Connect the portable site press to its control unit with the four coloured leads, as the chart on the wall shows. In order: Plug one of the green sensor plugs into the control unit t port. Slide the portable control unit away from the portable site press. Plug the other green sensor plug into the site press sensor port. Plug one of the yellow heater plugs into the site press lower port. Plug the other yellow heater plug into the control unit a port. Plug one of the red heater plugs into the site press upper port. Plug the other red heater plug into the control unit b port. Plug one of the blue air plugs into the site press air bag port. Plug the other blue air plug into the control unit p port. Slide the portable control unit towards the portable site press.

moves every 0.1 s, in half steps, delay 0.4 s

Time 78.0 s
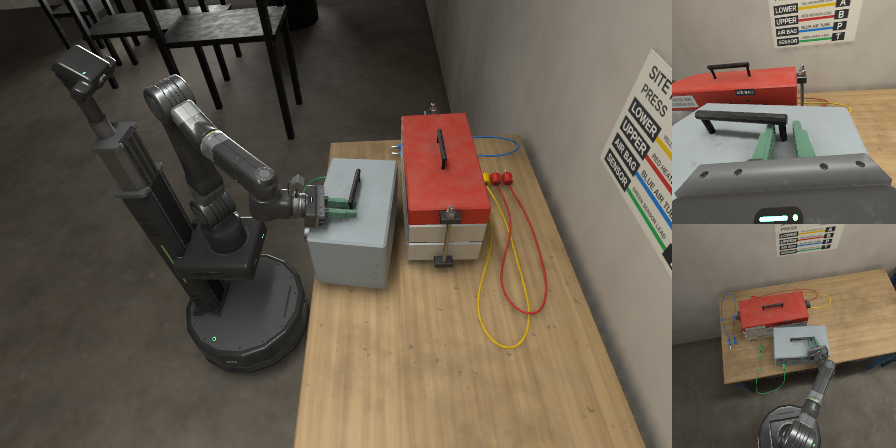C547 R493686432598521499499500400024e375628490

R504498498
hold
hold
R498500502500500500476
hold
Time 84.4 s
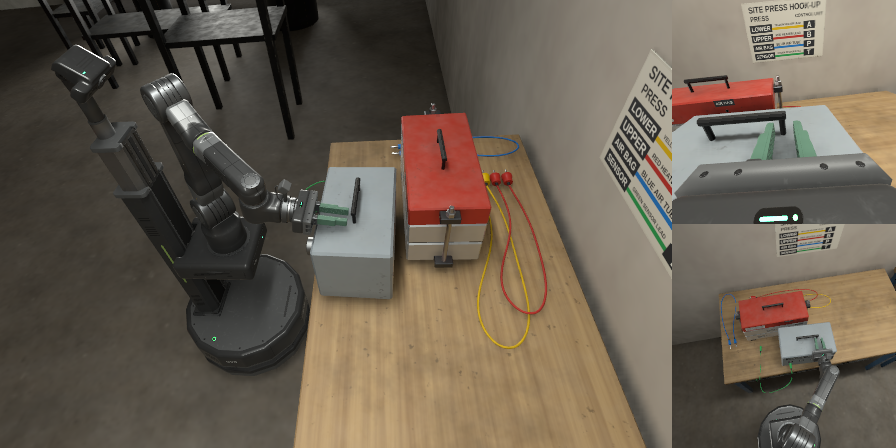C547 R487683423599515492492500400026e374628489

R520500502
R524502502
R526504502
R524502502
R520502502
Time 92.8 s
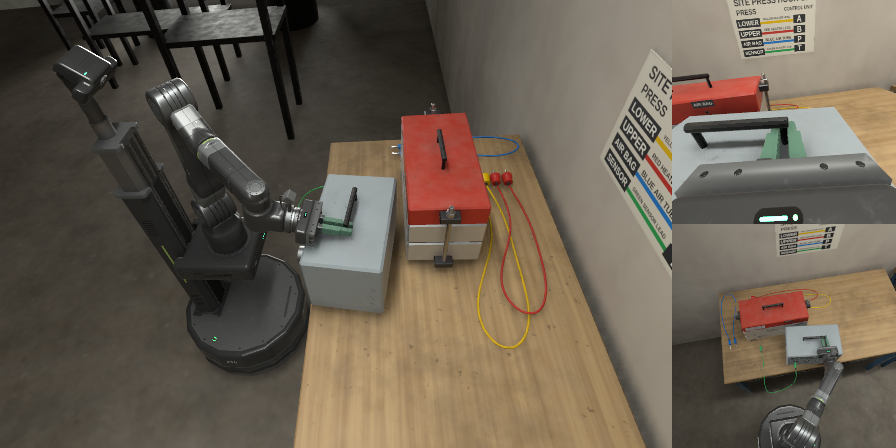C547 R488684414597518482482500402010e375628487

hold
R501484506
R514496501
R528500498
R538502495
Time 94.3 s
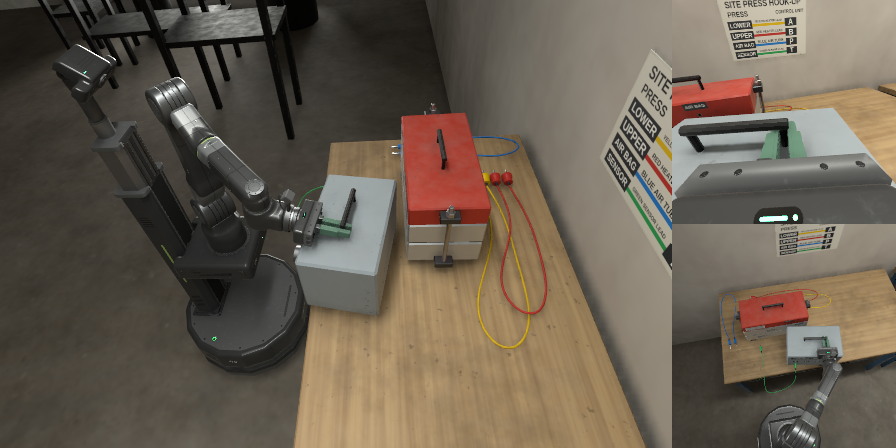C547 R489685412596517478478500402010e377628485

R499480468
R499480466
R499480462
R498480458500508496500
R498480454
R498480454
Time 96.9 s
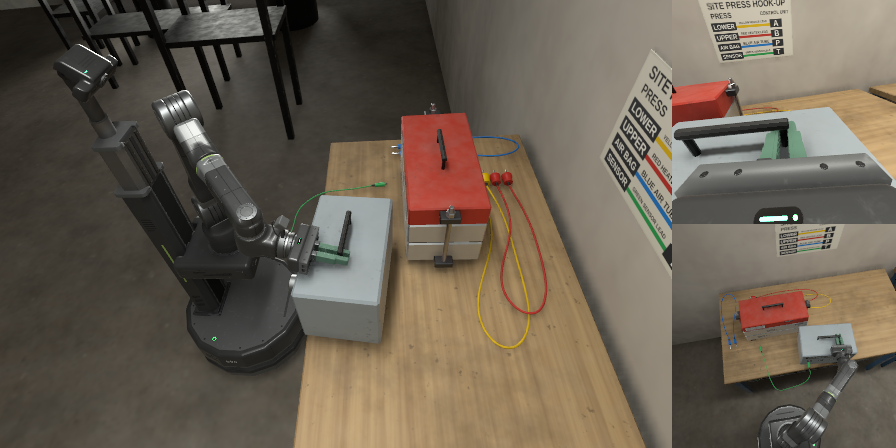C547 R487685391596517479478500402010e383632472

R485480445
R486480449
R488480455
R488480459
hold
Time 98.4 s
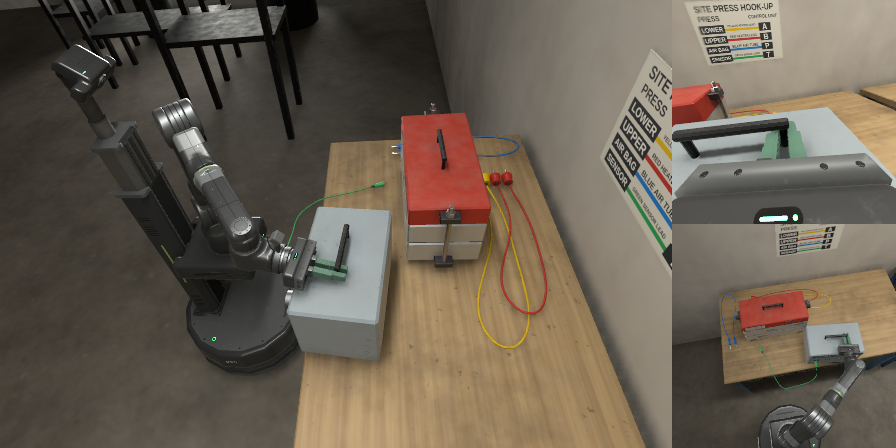C547 R486684381596515476476500403010e385633467

hold
hold
hold
hold
hold
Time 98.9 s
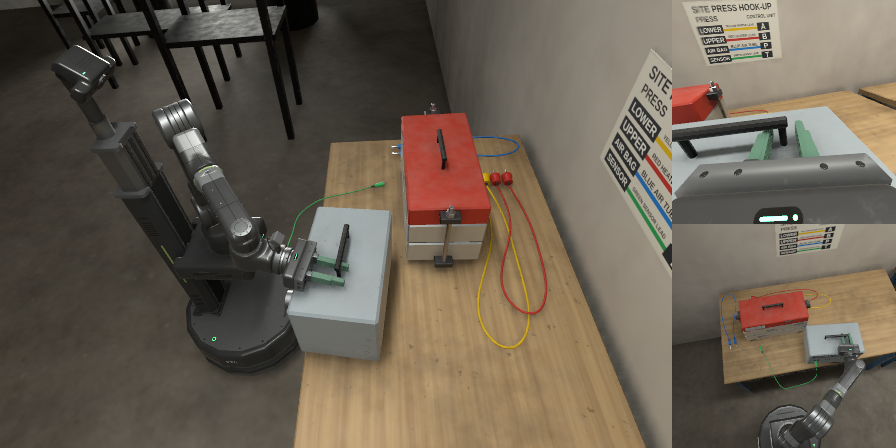C547 R486685381596515475475500403031e385633467

R498496502
hold
R498496504
R498496504
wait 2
R488498505
R477496508
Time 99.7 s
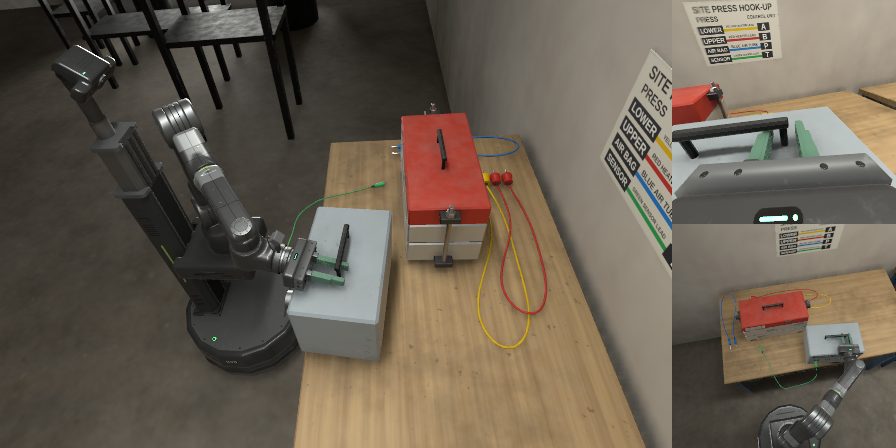C547 R486685381596515475475500403031e385633467

R467492511
R459488512
R449476514
R444462523500498502500
R448456553501494512500
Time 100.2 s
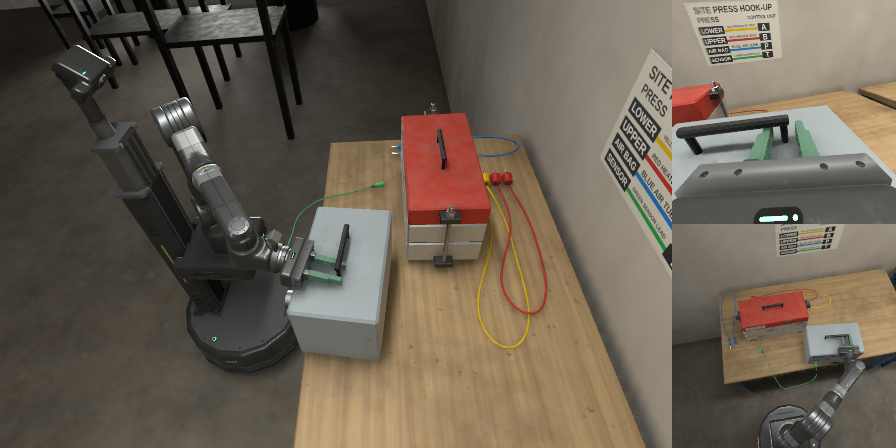C547 R482684382596515475475500403031e383632469

R459458588502490522500
R484466614502488526500
R509482624504486526500
R527494628504484524500
R533500628504484524500
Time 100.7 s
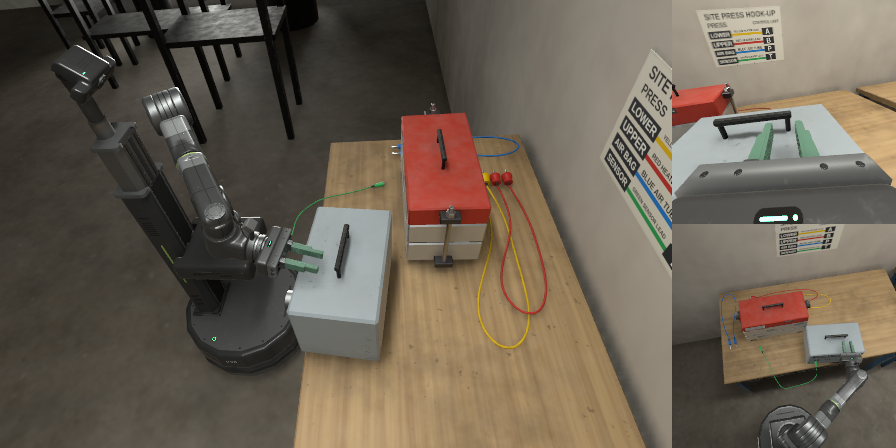C547 R469676390595520478478499402031e373628485

R537506627504482524500
R539514625504482522500
R541522621506482522500
R543526621506484524500
R544532619506484524500
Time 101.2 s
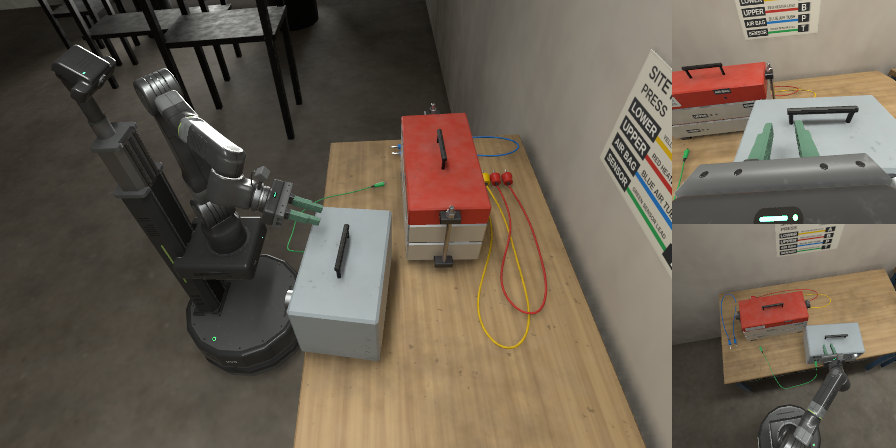C547 R474673423590542492491499400031e363627500

R546536616506484524500
R546542612504486526500
R548546610502488526500
R546550608502490526500
R543552607500494526500
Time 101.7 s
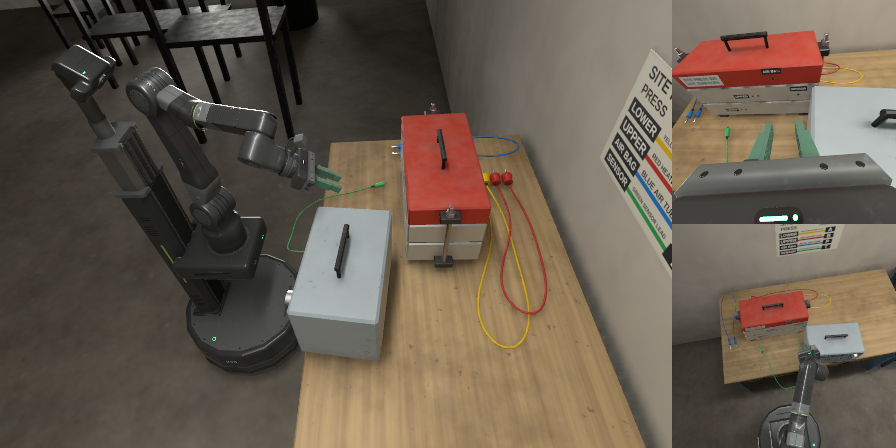C547 R485680456580560507506504400031e361627499

R541554605498496524500
R541558603496498524500
R537566597492500525500
R532574592490502523500
R527586578490504523500
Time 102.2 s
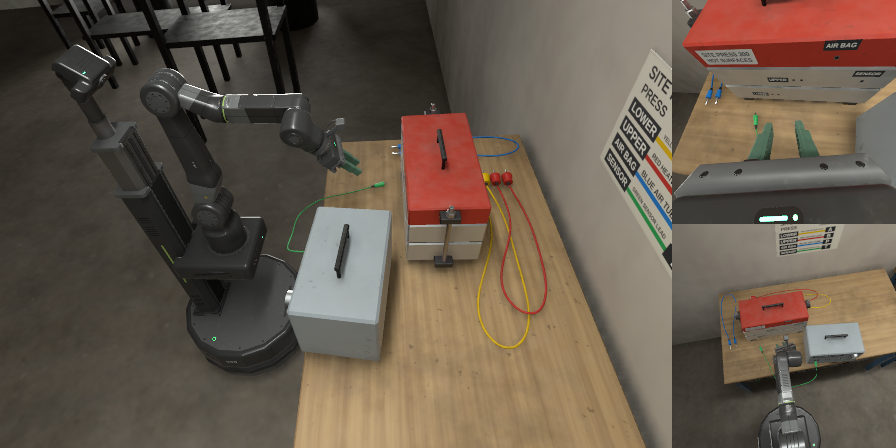C547 R498693485562577514512508401031e375628497

R519596559490504523500
R509592531493504515500
R501576510496502504500
R496542500
hold
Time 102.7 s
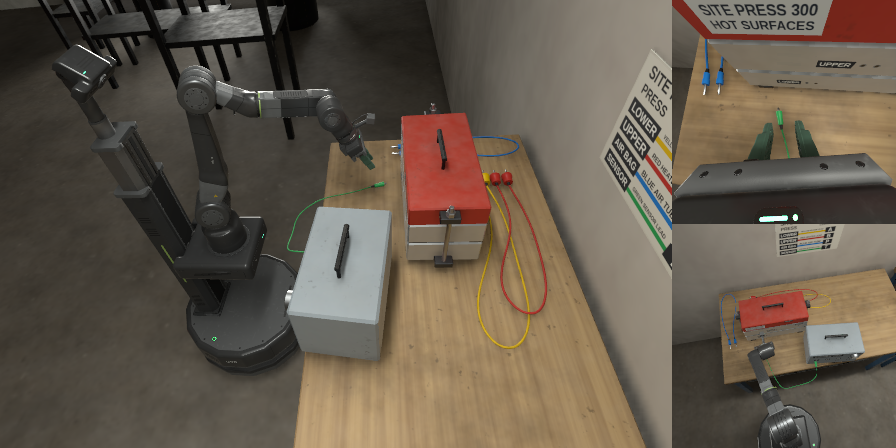C547 R507714509543590506509502400031e397632504

R498498498
hold
hold
hold
R498498498
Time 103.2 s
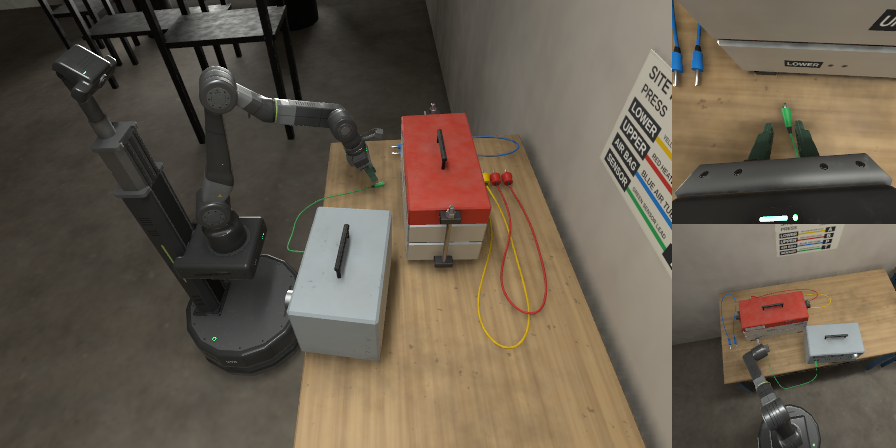C547 R508727511539592503508500400031e402634506

R498498496
hold
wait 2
R502510498500496500500
R506520495500490500500
R509530493500488500500
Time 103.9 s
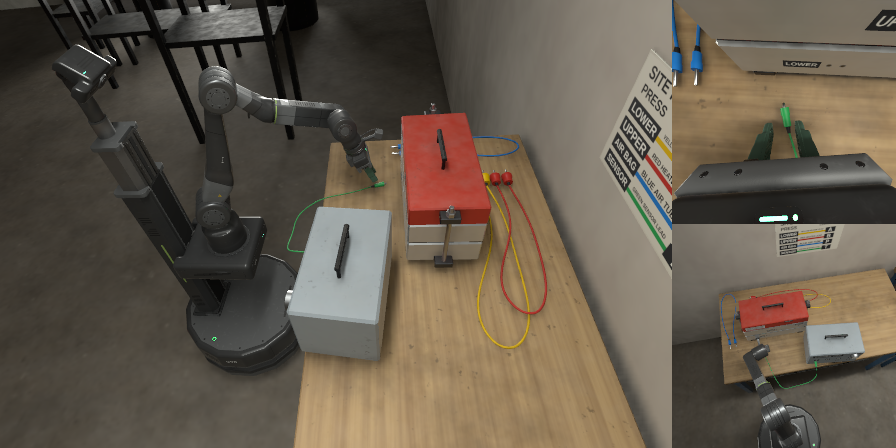C547 R508727511539592503508500400031e402634506

R509534493500488500500
R504534496500492500500
R500526500
R498514500
hold
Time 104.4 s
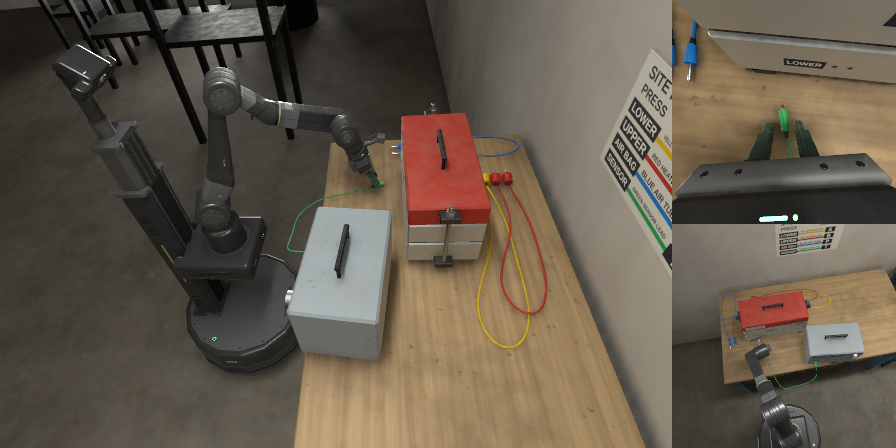C547 R510733510538592506516500401031e406635505

hold
R498496498500500500469
hold
R498498500
hold
hold
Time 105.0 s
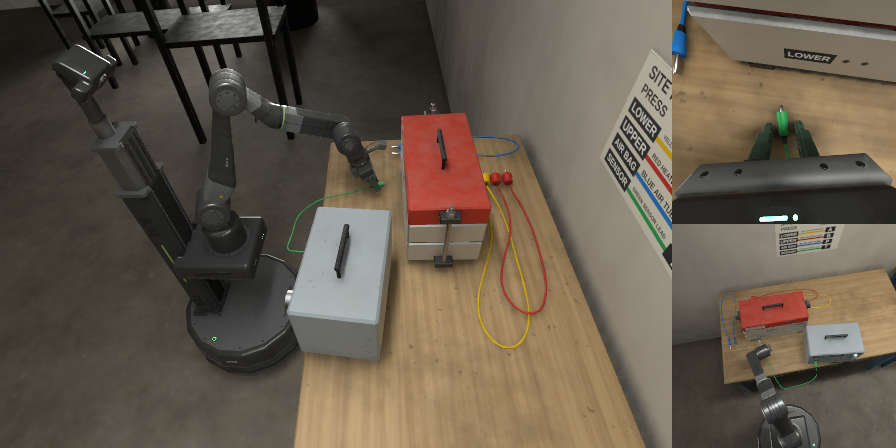C547 R510737510538592506517500401031e408636506

hold
hold
hold
R498470498
R498438496
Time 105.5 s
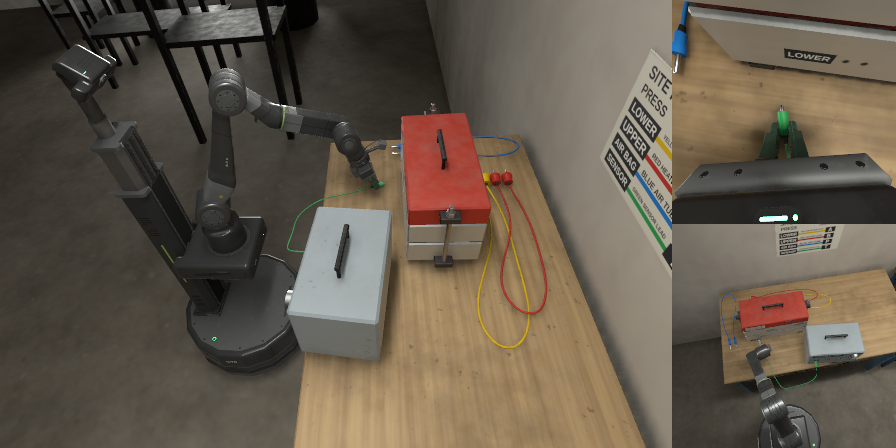C547 R510737510538592506517500401013e408636506

R494412480492502499500
R490404459484506497500
R484414431476510498500
R478430408472512500500
R475444392470514501500
R474452386468516501500
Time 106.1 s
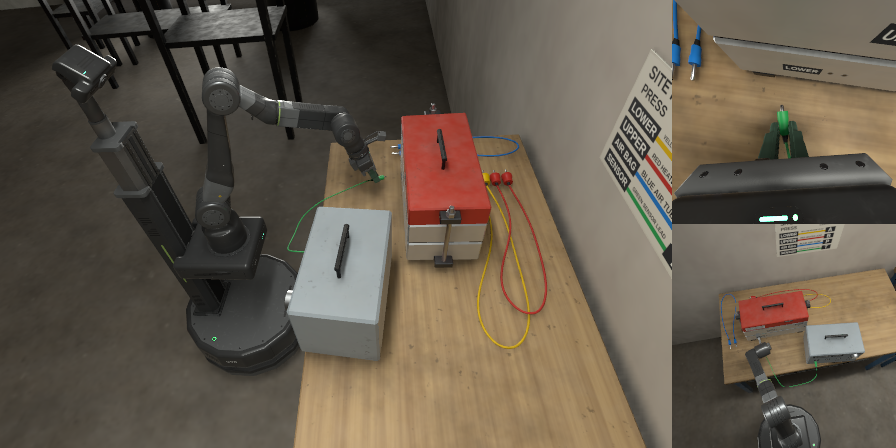C547 R510724507539592502516496401013e400633504

R476462382468518501500
R479468379468518501500
R487474379468516503500
R500482380468516503500
R522502388474512502500
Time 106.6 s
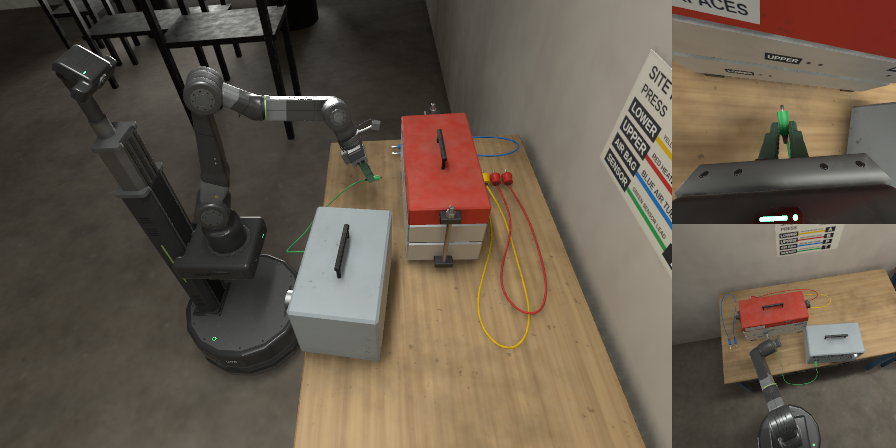C547 R504707481537589474504471405013e393631500

R544518402482508502500
R554528427
R550526453
R530516477
hold
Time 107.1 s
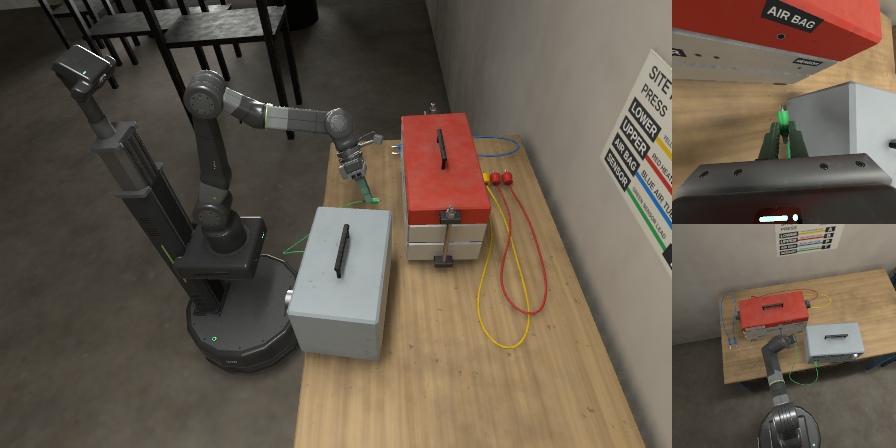C547 R504703450530580448493448415013e402633495

hold
hold
hold
hold
R498500502
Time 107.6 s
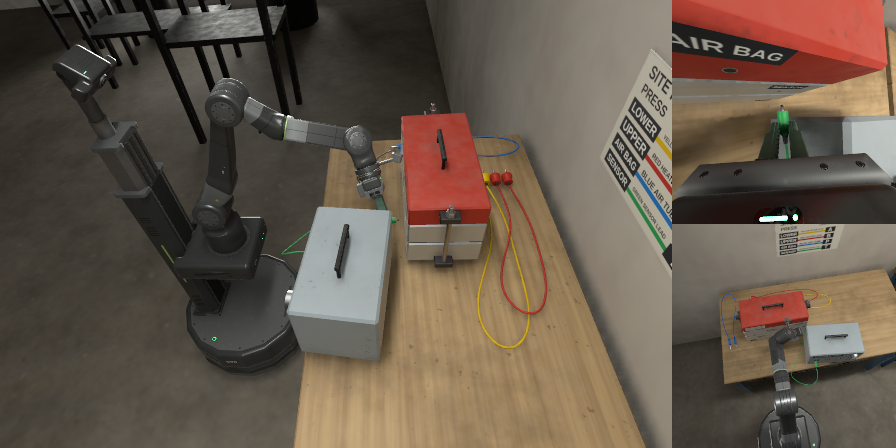C547 R513708441529579446492446416013e410637493

hold
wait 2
R502498500
R508498499498500500500
R512498499
R512498501
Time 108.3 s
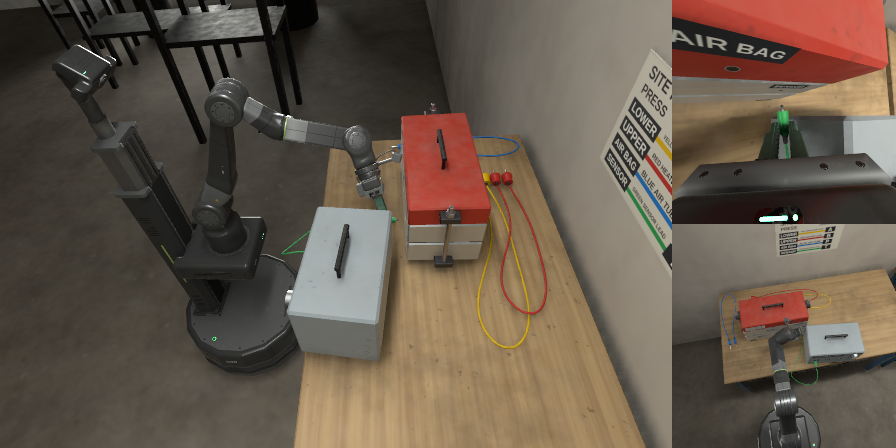C547 R513708441529579446492446416013e410637493

R510498501
R508498499
R508498499
R508498499
R508498499
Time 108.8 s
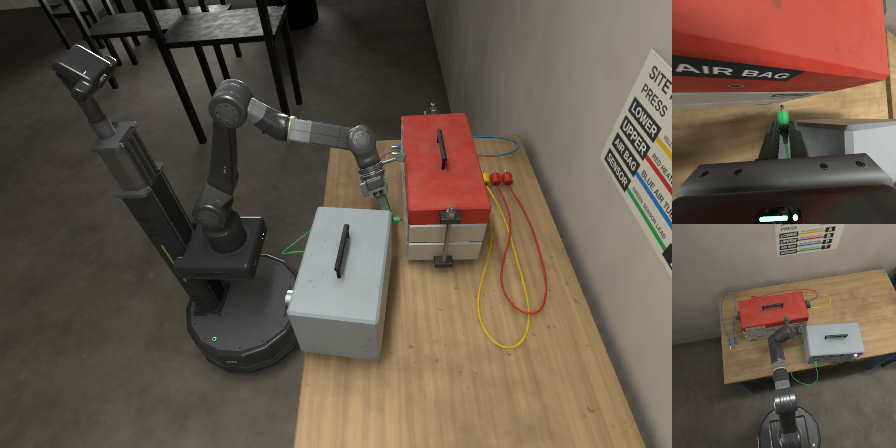C547 R516708441529579445493445417013e413638493

R508498499
R508500499
R508500499500500500500
R508500499
hold
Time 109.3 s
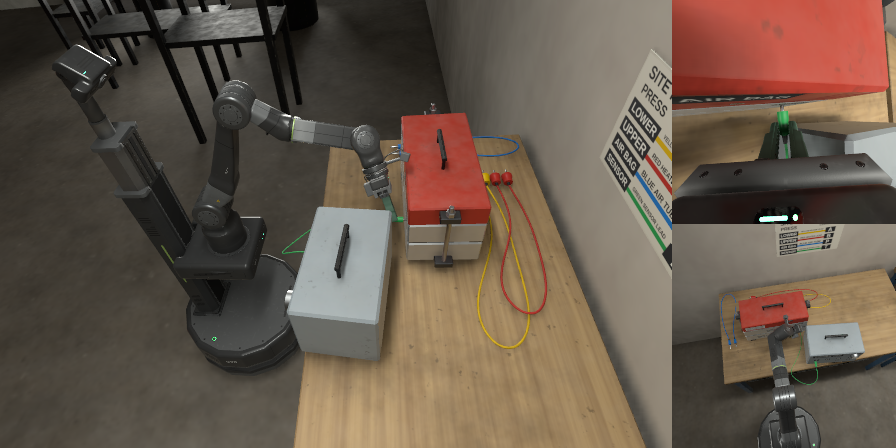C547 R518708441529579445493445417013e415639493

R504500500
hold
R506500499
R514500499
R520500498
R520500498
hold
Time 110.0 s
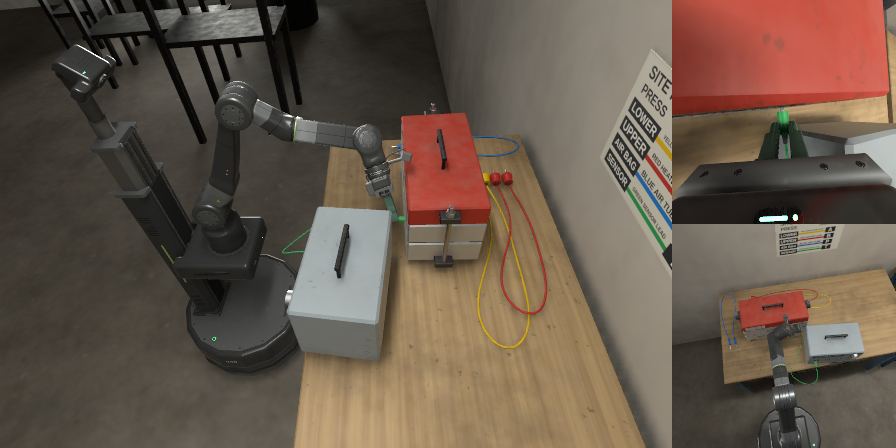C547 R519708441528579445492445417013e417640493

R506498501
R500498500
R498498500
R494498501
hold
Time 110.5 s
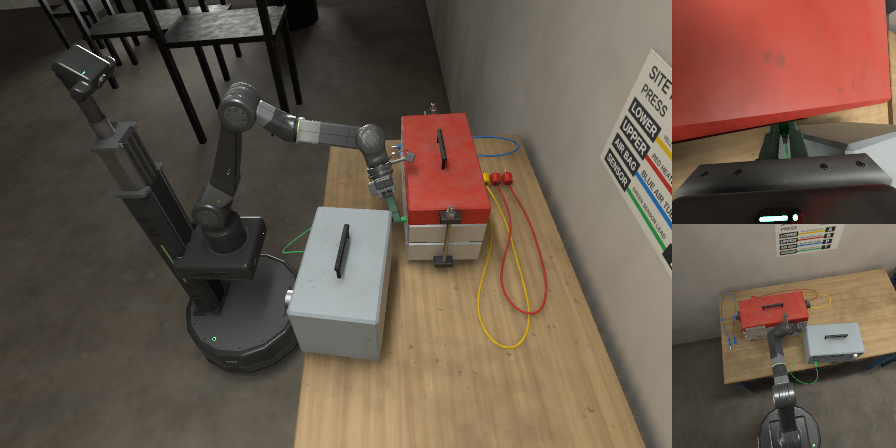C547 R520708440527579445493445417013e418641493

hold
R494498503500500500518
hold
hold
hold
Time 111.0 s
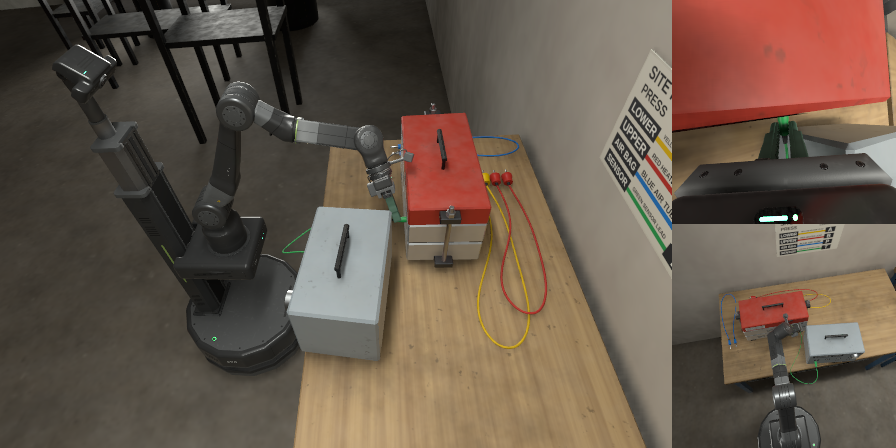C547 R520708440529579445493445417013e417640493

hold
hold
R491480513
R482458526
R471434531
R461426532502500502500
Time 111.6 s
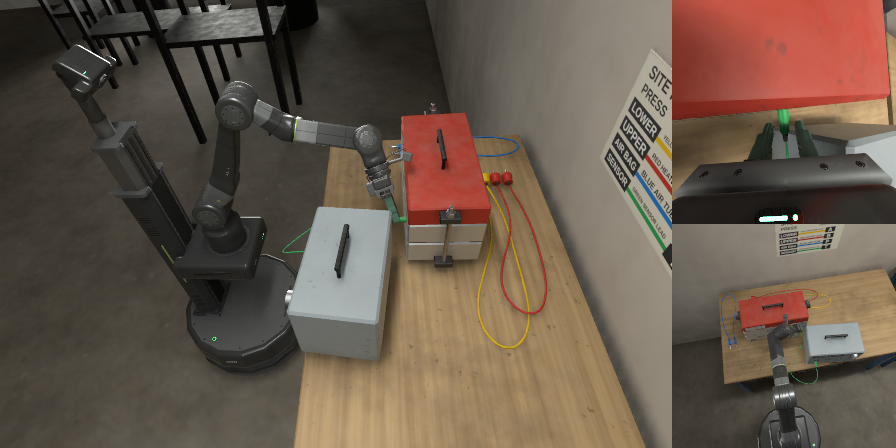C547 R520708441529579445493445417031e416640493

R449432537508492505500
R440444545517482509500
R433458556527472514500
R431468564536466517500
R439476560534468517500
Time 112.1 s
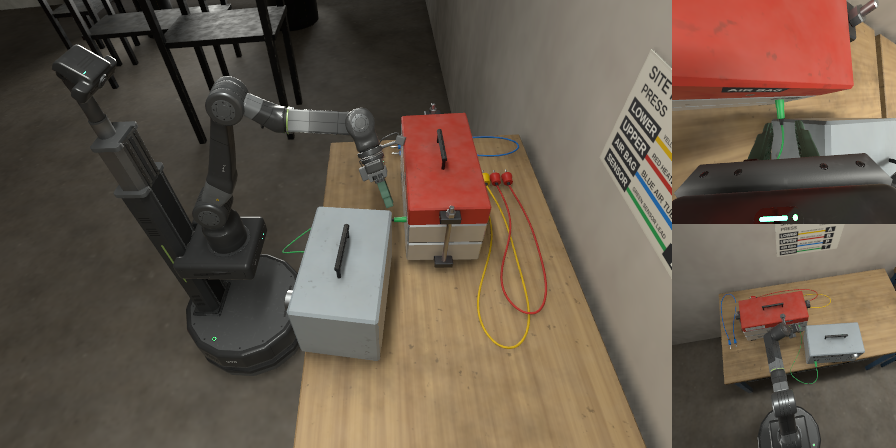C547 R513694448529580447494446416031e405634496

R452480546525474514500
R474490526515486509500
R491498509
hold
R498500500500500500500
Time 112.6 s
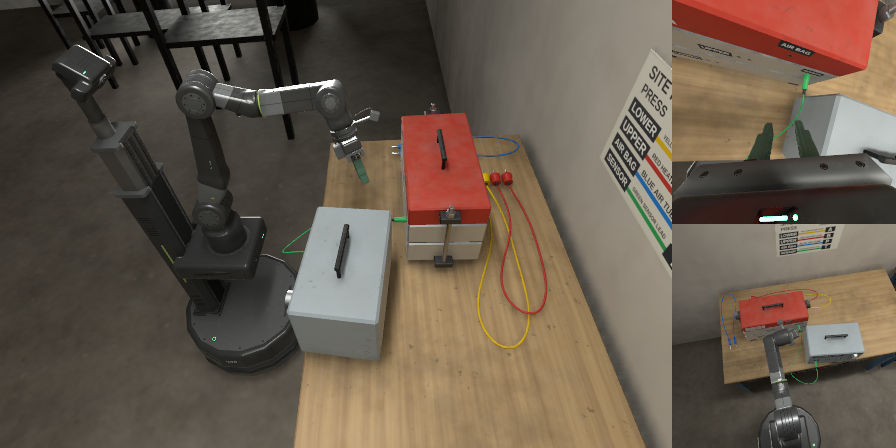C547 R497684462528593476522469407031e390630496

R498498500
R498492500e500494500
R498484500e500484500
R498472500e500472500
R498462500e500462500
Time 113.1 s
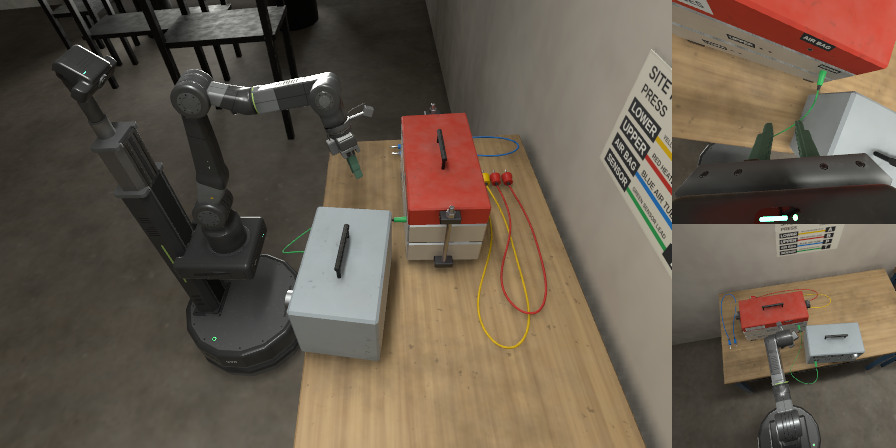C547 R495684465527594481527474407031e389630496

R500452500e500458500
R500446500e500458500
R498450500e500458500
R498454500e500458500
R498460500e500458500
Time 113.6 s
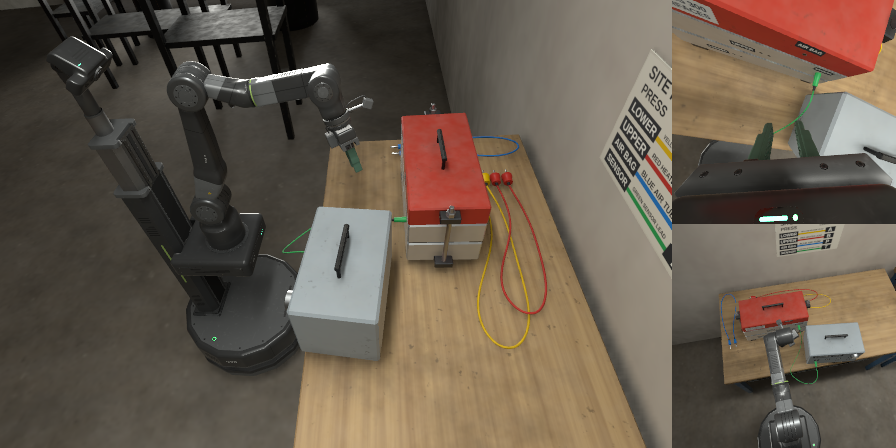C547 R495675465527594481527474407031e389622496

R498460500e500458500
R498456500e500458500
R498454500e500458500
R498458500e500458500
R498460500e500458500
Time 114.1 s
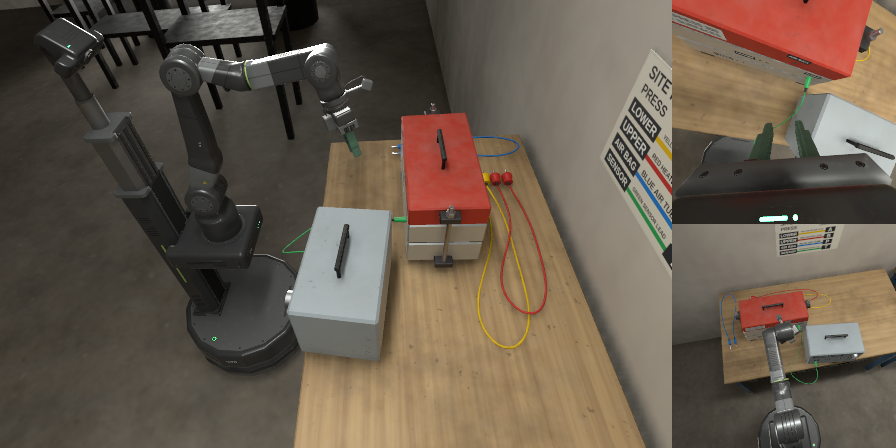C547 R495663465527594481527474407031e389611496

R498458500e500458500
R498456500e500458500
R498458500e500458500
R498458500e500458500
R498458500e500458500
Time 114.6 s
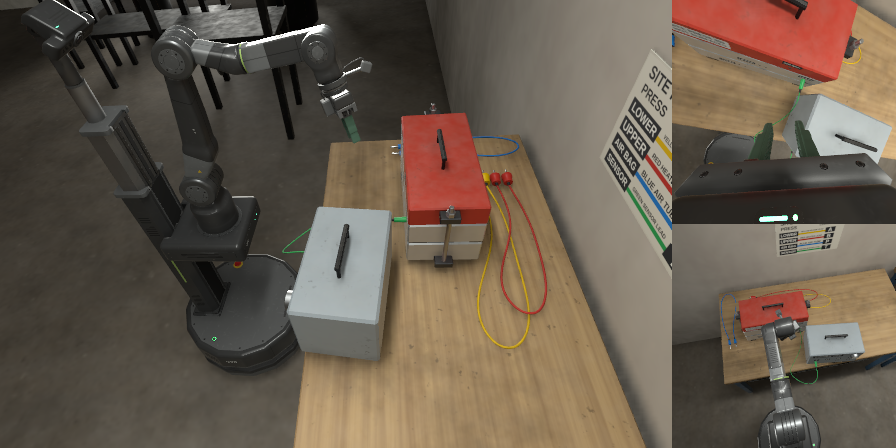C547 R495652465527594481527474407031e389599496

R498456500e500458500
R498458500e500458500
R498462500e500458500
R498470500e500458500
R498480500e500472500
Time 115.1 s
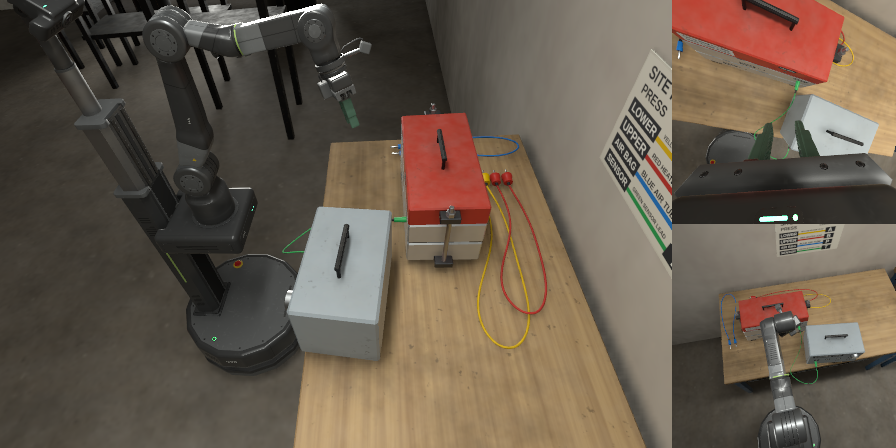C547 R495640465527594481527474407031e389588496

hold
hold
hold
hold
hold
